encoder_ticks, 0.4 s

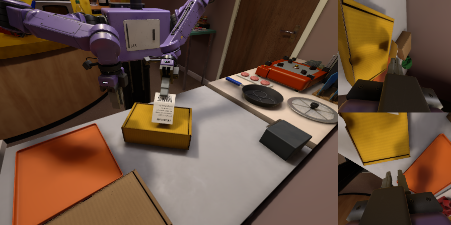R joints 117 56 63 106 -47 -98 22, 493 -253 144, 0 0 -100, 80 -59 0, 19. L joints 132 4 45 109 21 35 23, 551 -91 173, 69 -49 -53, 43 -31 85, 0. Torso joints 706. Base. Camera 981 -323 467, -68 40 -62, 49 87 4
3380,2683,2761,3257,1513,933,2301,19,3545,2098,2559,3288,2284,2441,2308,0,706,0,0,2048

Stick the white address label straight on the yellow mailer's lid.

3380,2683,2761,3257,1513,934,2301,19,3548,2072,2570,3282,2303,2450,2306,0,706,0,0,2048
